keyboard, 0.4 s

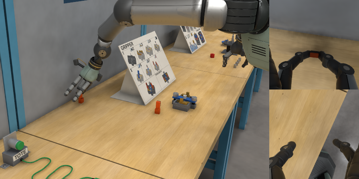R 536 474 1574, -1 92 38, 100 0 2, 82, tips 0 -51 145, 23 101 131, 0 49 147, -23 103 129. L -228 566 1352, -44 90 9, 36 9 93, 11, tips 0 16 144, 23 -96 135, 0 -13 146, -23 -95 135. Base. Camera 619, 1 37 93, 100 -4 0

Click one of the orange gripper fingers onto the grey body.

L> d26 r26 s14 q5 l2 x11 index 0 5 3 ring 0 8 5
